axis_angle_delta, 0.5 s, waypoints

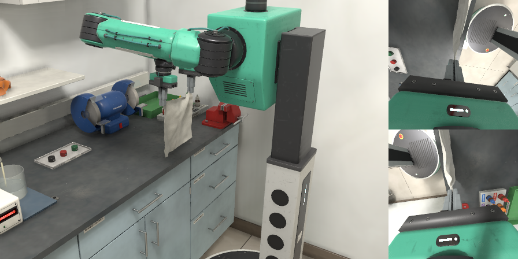R 451 -221 257, -1 9 -100, 100 1 0, 2. L 452 -6 258, 0 10 -100, -100 1 0, 2. Base. Camera -520 1298 832, 49 -78 -39, -85 -53 1

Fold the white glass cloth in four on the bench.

right position: 4.6 -0.2 -6.8; rotation: 0.31 -0.82 -0.48 0.2; gripper: 0.0
left position: 4.5 0.2 -6.8; rotation: -0.47 -0.61 0.64 0.1; gripper: 0.0
base: 0.0 0.0 0.0
